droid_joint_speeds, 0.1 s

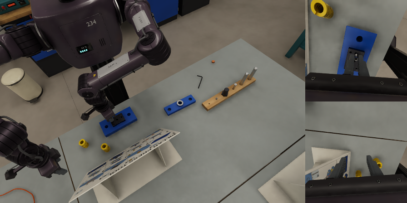R joints 117 55 -129 102 -71 12 26, 479 -314 167, 0 0 -100, -95 -30 0, 52. L joints 93 -4 -111 103 -68 -2 121, 316 -75 78, 1 0 -100, -97 -26 -1, 9. Torso joints 822. Base. Camera 792 17 856, -51 16 -85, 42 90 -9

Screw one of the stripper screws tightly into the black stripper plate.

[0.00, 0.00, 0.00, 0.00, 0.00, 0.00, 0.00, 0.53, -0.04, -0.01, -0.04, -0.03, 0.03, -0.04, -0.02, 1.00, 0.000, 0.000, 0.000, 0.00]
